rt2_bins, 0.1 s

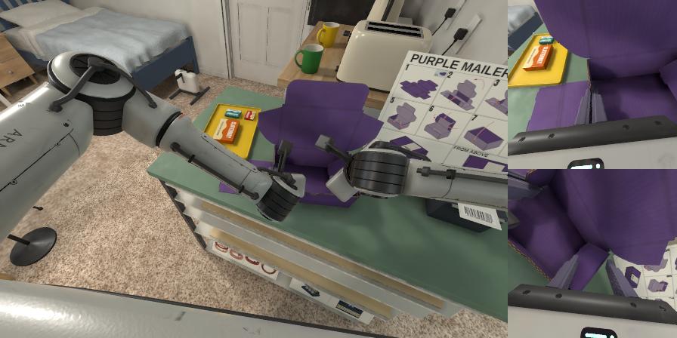R 501 -187 74, 64 -17 -75, 52 -62 59, 66. L 511 2 20, 74 3 -67, 4 -100 0, 2. Base. Head 8 52. Camera 141 10 497, 61 8 -79, 13 -99 0

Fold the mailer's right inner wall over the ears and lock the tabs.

0 128 127 128 137 127 118 130 128 128 128 128 128 128 255 128 128 128 128 128
